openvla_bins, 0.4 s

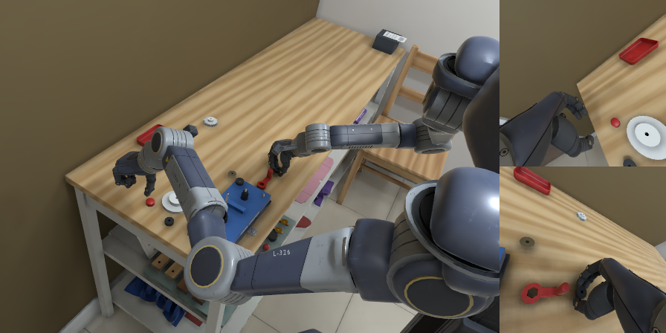R 89 7 1223, -14 74 66, -43 -65 63, 23, tips 15 28 124, 24 64 125, 6 68 125, -10 43 56, -22 42 51. L -275 49 960, -15 73 67, 85 44 -30, 39, tips 15 -20 124, 24 -73 125, 6 -74 125, -10 -40 66, -22 -39 59. Base. Camera 820, 15 -73 -66

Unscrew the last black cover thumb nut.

128 128 128 128 128 128 88 128 126 128 128 130 128 128 129 128 128 127 133 128 127 132 128 128 128 128 128 128 102 128 128 128 128 128 128 128 128 128 128 128 128 128 128 128 128 128 128
